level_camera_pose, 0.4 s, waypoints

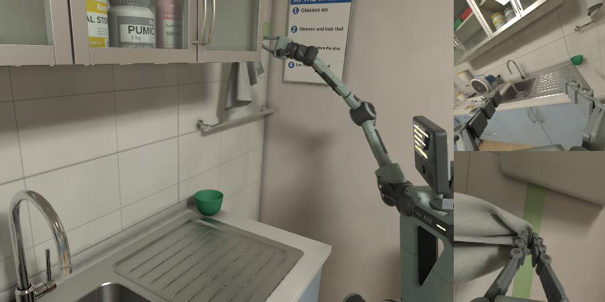R 95 -45 1461, -92 -24 31, 23 -97 -8, 8. L 489 313 680, -96 7 27, 28 22 93, 116. Camera 657, 1 28 96, 100 -3 0
R524489615408476531523403492008 L622578420404507527528522593116

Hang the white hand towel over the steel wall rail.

R498490633413463534534407486004
